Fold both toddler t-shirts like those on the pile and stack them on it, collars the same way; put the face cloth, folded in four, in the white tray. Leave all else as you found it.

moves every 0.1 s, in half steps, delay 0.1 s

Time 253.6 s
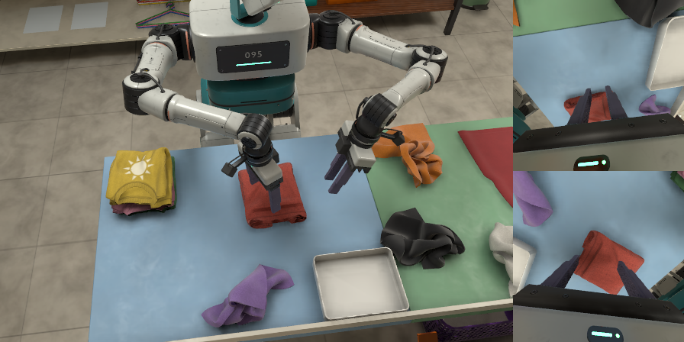C553 R505763425508600505446500584094e432700454 L548760431470595491513495401034e612713493

R515512552494468506500 L522500549495498504500
R512514545495470508505 L517500551494498502500
R507520531496474508500 L507502555494498502500
R505526519498478505500 L499502556494498502504
R503536509501486502500 L495504555494498500500
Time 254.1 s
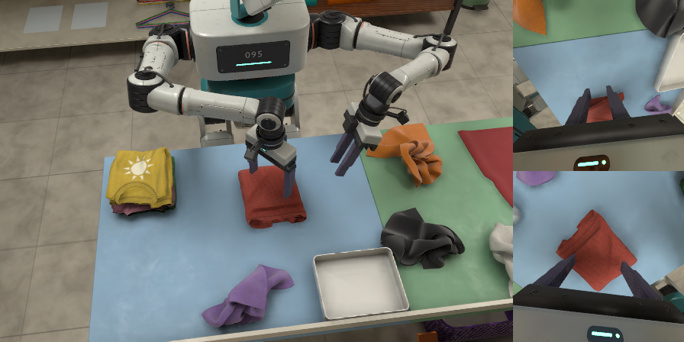C553 R508767437500600500425500566110e434699455 L552760445467593484516489402043e623716508

R502540506500494500500e499514496 L494506553493498498500
R501538504e497512497 L495506544496498499500
R501530502500498500500e499508498 L496502531498498501500
R500516500e499506498 L497502516
L499502504500500500500
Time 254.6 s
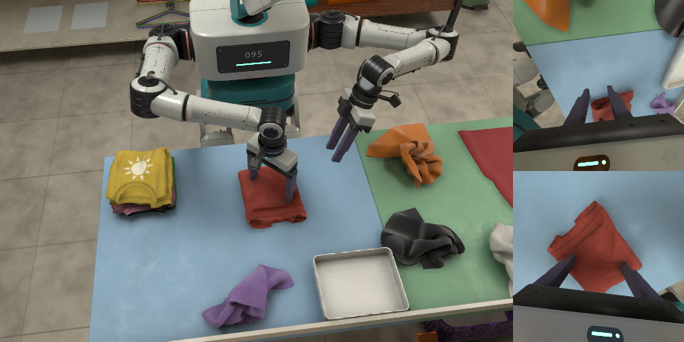C553 R508777438500600500421500561110e435703453 L551761457468592478518484403043e627717519

hold
L500500500
hold
R499502498
R499504498
R500504500
